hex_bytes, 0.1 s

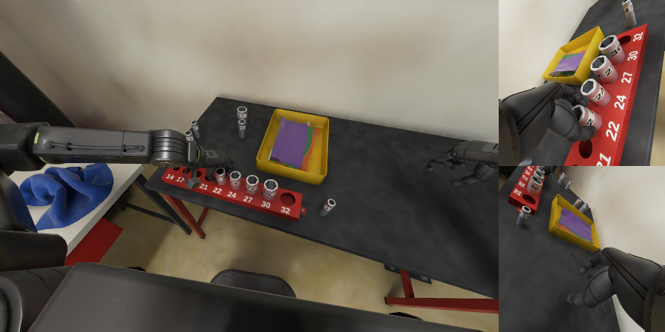R 466 327 229, 11 99 8, -61 0 80, 25, tips 12 13 105, 13 66 105, 5 37 62, -8 34 56, -18 33 50. L -91 436 302, -1 100 3, -80 1 -60, 37, tips 13 -14 104, 20 -64 105, 5 -64 105, -8 -34 55, -18 -33 49. Base. Head 8 52. Camera 504, 0 79 61, 100 0 0

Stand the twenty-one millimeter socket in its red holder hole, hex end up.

800800800800800800B048008008008008008008008008008008008008008008008057FA7C68008008008B48008008008008008008008008008008008007F8801812800800800800800
